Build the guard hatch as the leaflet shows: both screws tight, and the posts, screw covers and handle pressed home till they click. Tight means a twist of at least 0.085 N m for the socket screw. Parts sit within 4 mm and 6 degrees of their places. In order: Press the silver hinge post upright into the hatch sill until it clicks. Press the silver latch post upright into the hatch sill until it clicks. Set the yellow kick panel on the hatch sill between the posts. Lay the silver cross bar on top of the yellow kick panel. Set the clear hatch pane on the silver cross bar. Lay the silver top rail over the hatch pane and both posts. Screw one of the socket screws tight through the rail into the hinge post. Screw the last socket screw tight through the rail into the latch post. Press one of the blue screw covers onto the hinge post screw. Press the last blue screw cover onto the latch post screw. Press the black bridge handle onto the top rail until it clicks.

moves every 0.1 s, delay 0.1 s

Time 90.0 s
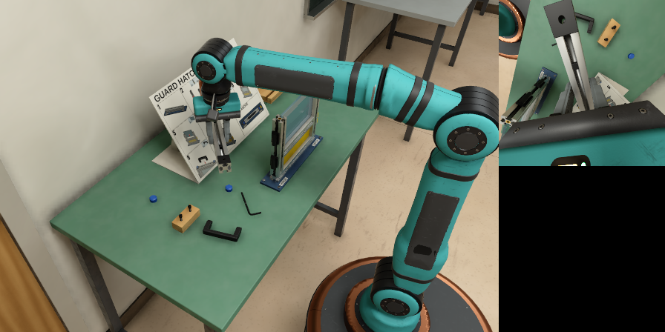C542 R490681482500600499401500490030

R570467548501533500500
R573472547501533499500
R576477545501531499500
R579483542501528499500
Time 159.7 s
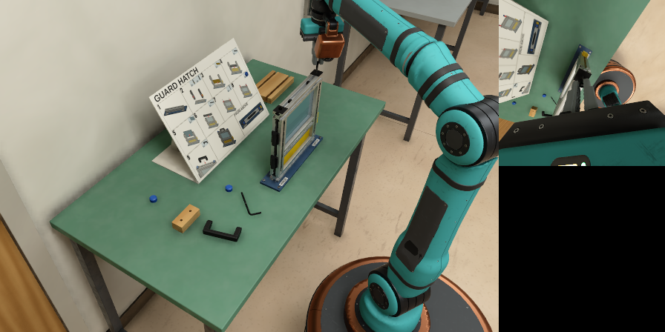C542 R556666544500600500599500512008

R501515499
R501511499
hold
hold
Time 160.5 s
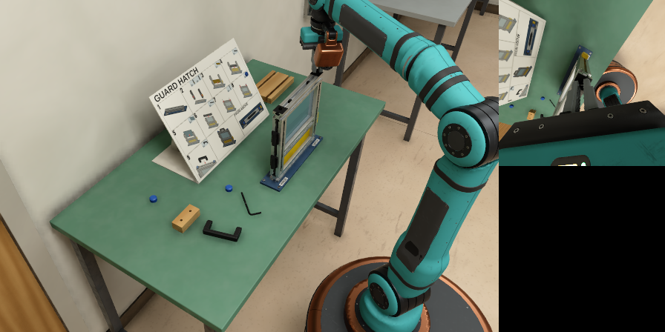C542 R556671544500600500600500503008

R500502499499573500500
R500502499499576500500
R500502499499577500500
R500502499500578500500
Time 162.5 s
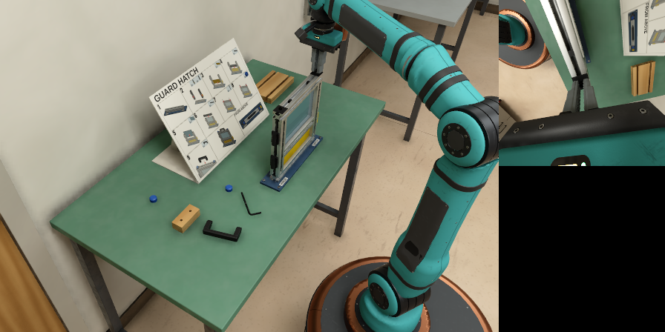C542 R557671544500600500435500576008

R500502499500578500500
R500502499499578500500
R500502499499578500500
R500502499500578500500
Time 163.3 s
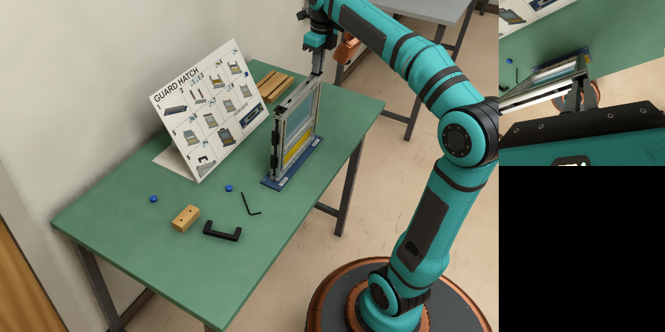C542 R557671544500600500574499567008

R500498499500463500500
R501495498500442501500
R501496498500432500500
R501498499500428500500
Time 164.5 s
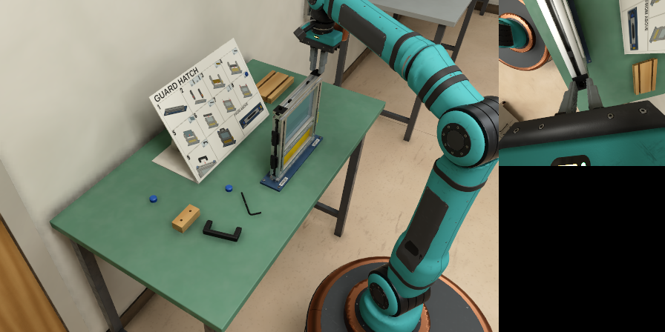C542 R557671544500600500412501548018

R500499499500427501500
R501499499500427501500
R501499499500426501500
R501499499500426500500
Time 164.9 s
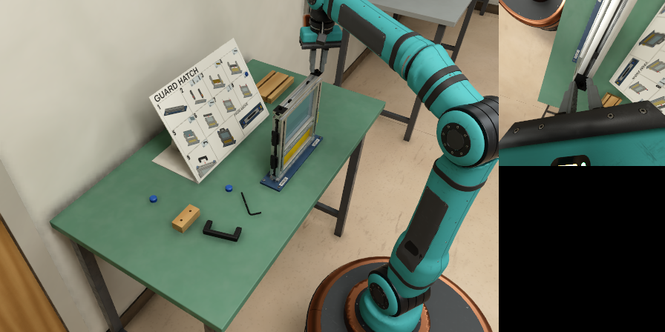C542 R556671544500600500404500473018

R501499499500426500500
R500499499500427500500
R500499499500427501500
R500499498500427501500
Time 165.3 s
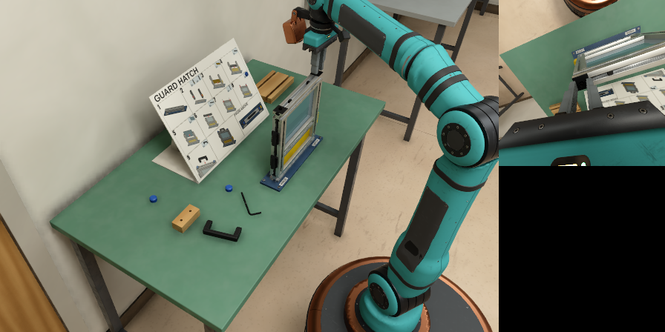C542 R556671544501600500451500413018

R501499498500426500500
R501498498500426500500
R501498499500426500500
R500498499500427500500
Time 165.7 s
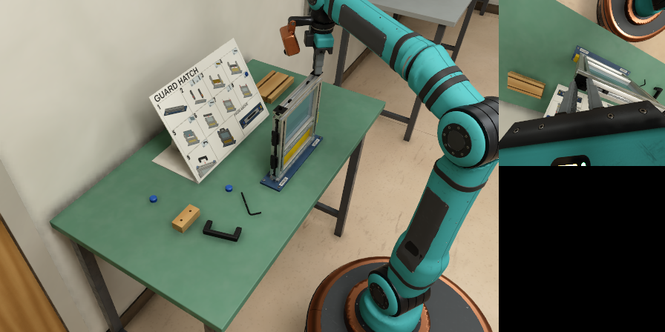C542 R556671544500600500527500404018

R500499499500427500500
R500499499500427500500
R501499499500426500500
R501499499500426500500
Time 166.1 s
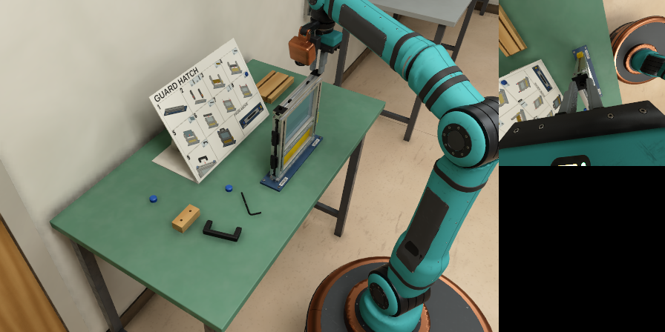C542 R556671544500600500587500450018

R501499499500430500500
R500499499500448499500
hold
hold
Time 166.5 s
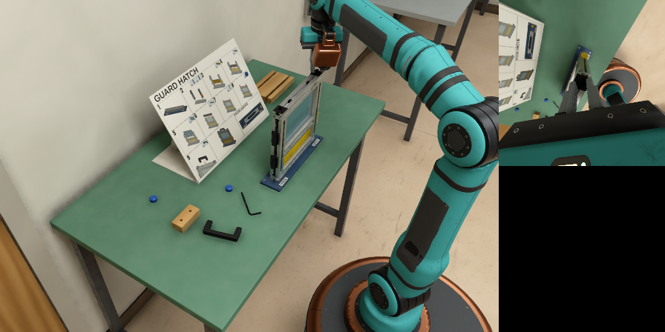C542 R557671544500600500599500516018

hold
hold
hold
R501499499500500500482
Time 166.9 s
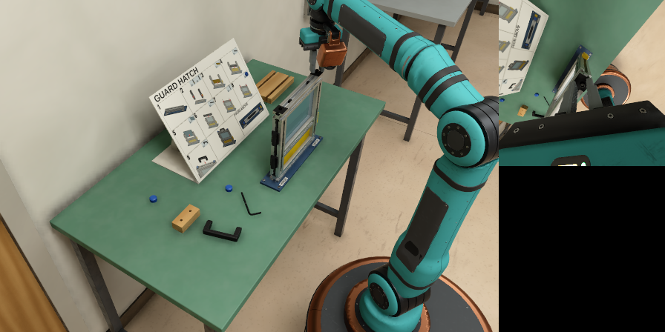C542 R556671544500600500597500523018

hold
hold
hold
R500499498500503500500
R500501499500521500500
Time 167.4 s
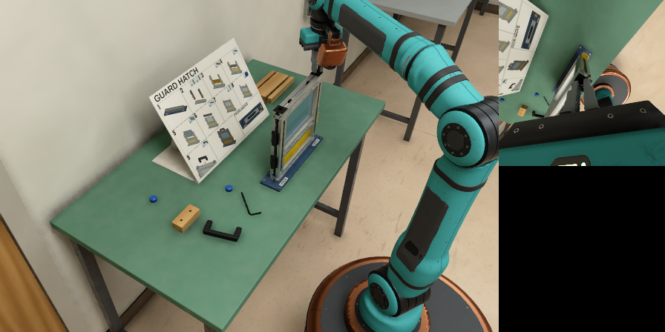C542 R557671544500600500597500523009

R500502499500543500500
R500502499500560500500
R500503499500569501500
R500503499500572501500
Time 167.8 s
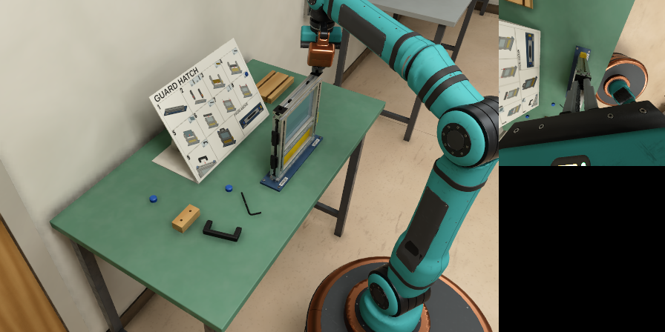C542 R556671544501600500596499472009

R500503499500573501500
R500503499500574500500
R500503499500574500500
R500503499500574500500
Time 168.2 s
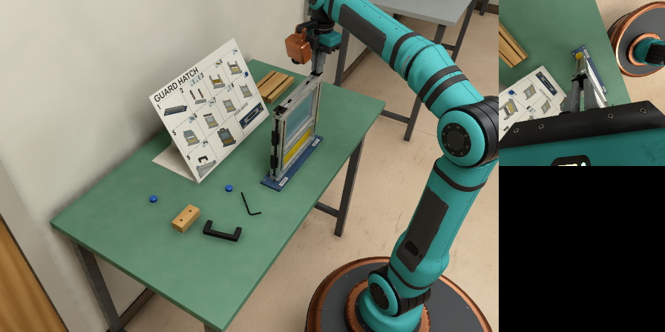C542 R556671544500600500549500413009

R500503499500574500500
R500503499501574500500
R500503499501574500500
R500503499501574500500
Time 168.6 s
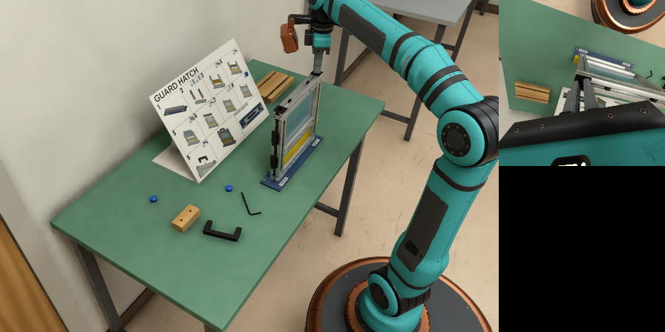C542 R556671544500600500473500404009

R500503499500574500500
R500503499500574500500
R501503499500574500500
R501503499501574500500
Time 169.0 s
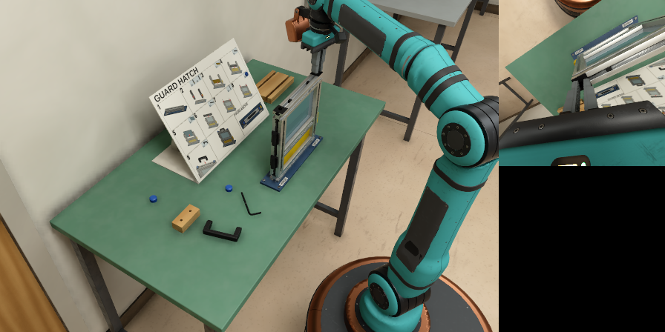C542 R556671544500600500413500450009

R501503499500574500500
R500503499500574500500
R500503499500574500500
R500503499500574500500
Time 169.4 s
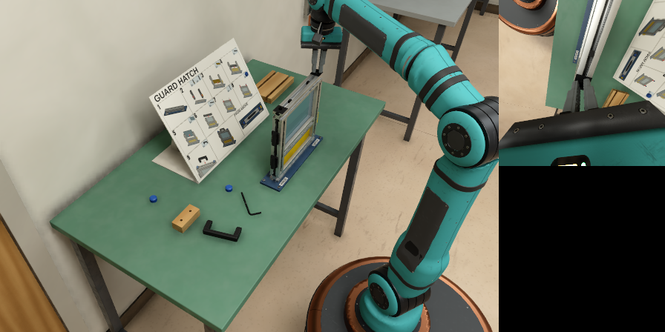C542 R556671544500600500403500526009

R500503499500574500500
R500503499500574500500
R500503500500574500500
R500503500500574500500
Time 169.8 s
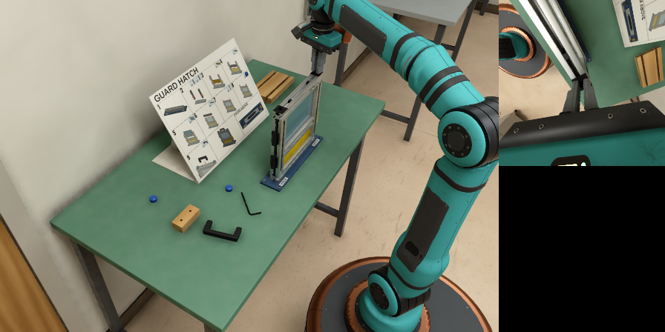C542 R556671544500600500449500586009

R500503499500574500500
R500503499500574500500
R500503499500574500500
R500503499499574500500
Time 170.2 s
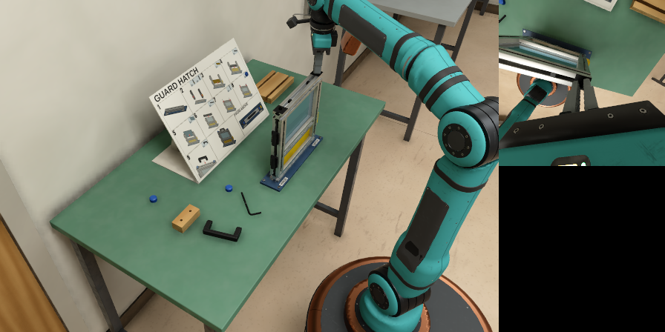C542 R556671544500600501525499597009

R500503499499571500500
R501503499499553501500
R501503499500528501510
R501501499500492500500
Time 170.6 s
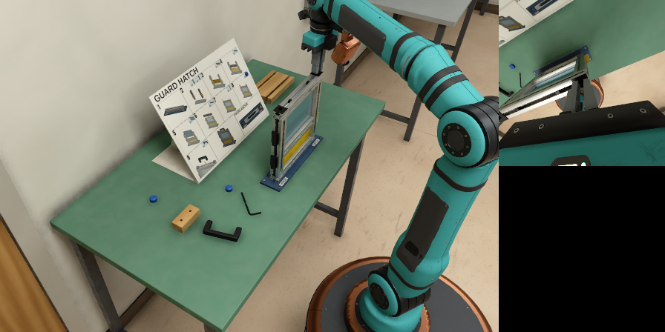C542 R556672544500600500576500565013

R500499499500462500500
R501495498500442500500
R501496498500432500500
R501497499500428500500
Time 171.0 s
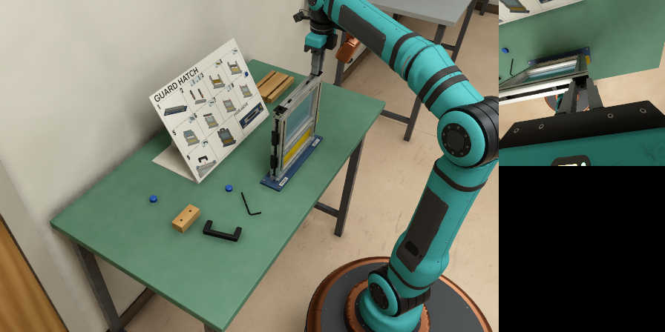C542 R557672544500600500538500592019

R500498499500427500500
R500499499500427500500
R500499499500427500500
R501499498500426500500
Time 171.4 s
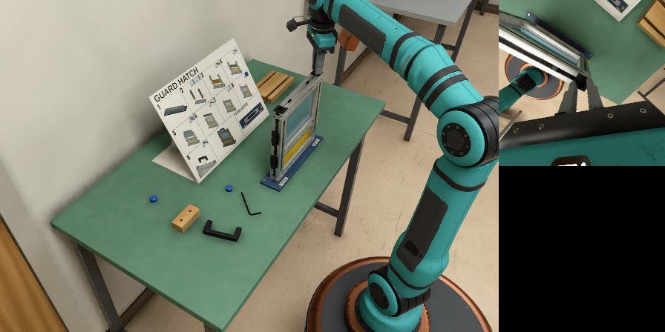C542 R556671544500600500463500593019

R501499498500426500500
R501499498500426501500
R500499499500427501500
R500499499500427501500
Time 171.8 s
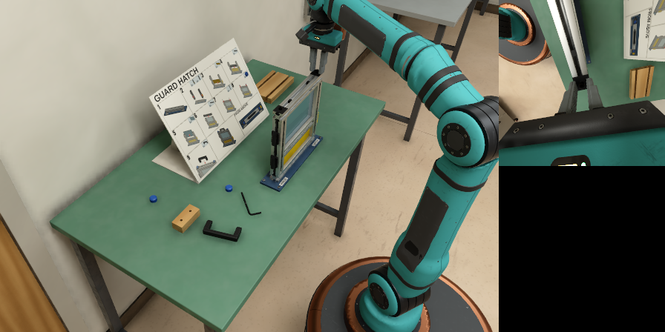C542 R557672544500600499408500539019

R500499499500427500500
R501498499501426500500
R501498499500426500500
R501498499500426501500
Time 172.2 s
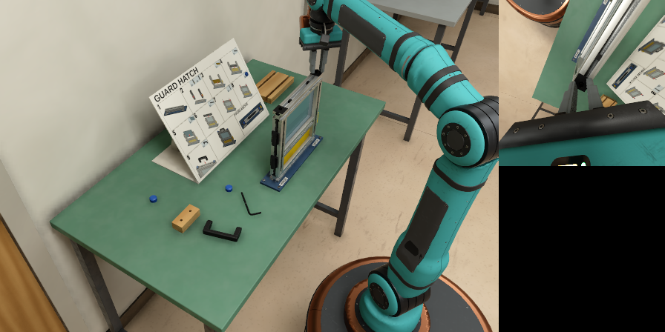C542 R556671544500600500407500463019

R500499499500427500500
R500499499500427501500
R500499498500427500500
R501499499500426500500
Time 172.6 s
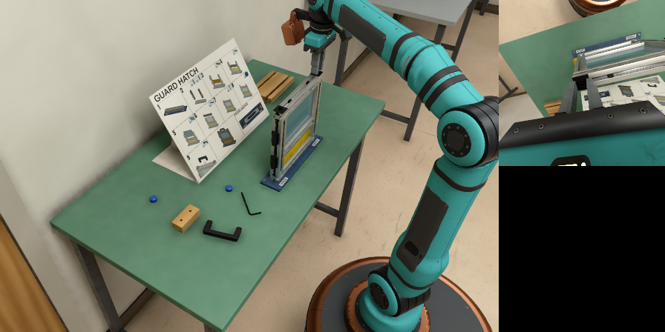C542 R556671544500600500460500408019

R501499499500426500500
R501499499500426500500
R501499499500427500500
R500499499500427500500
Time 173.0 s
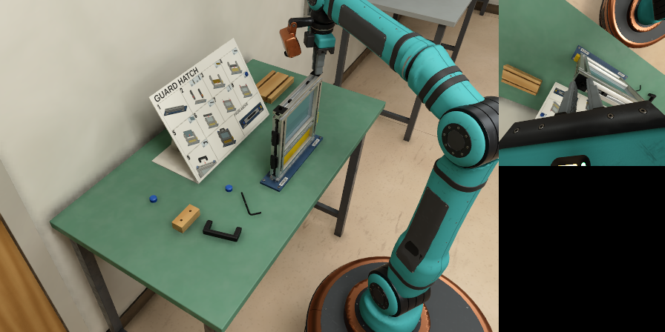C542 R557671544500600500536500407019

R500499499499430500500
R500499499499448500500
hold
R501498499500487500500
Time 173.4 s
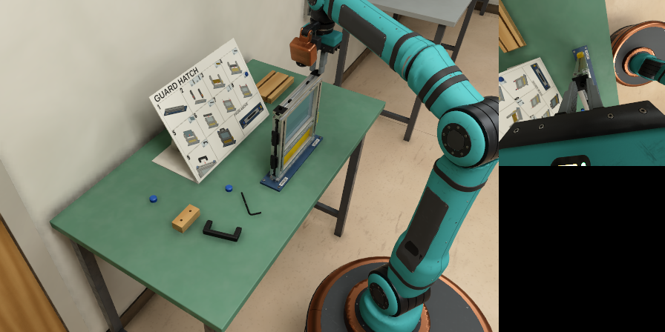C542 R556672544500600500583500445019

hold
hold
R500499498
R500499498500496500500
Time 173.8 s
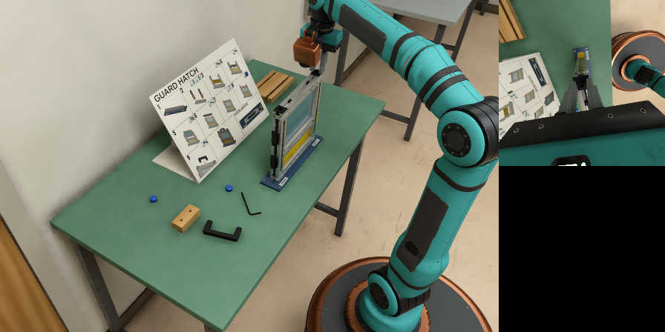C542 R557671544500600500585500448019

R500499498500478500500
R501499499500457500500
R501499499500440500500
R501499499500435500500
